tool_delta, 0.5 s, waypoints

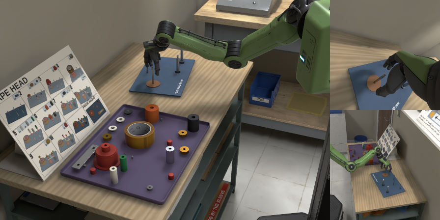R -64 831 1632, 0 100 0, -41 0 91, 69, tips 14 4 125, 24 89 126, 6 89 125, -10 41 62. Base. Camera 918, -1 54 84, 100 2 0

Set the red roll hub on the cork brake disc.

R500500468500500502499t501501500i500500500m500500500r500499504 B500500500
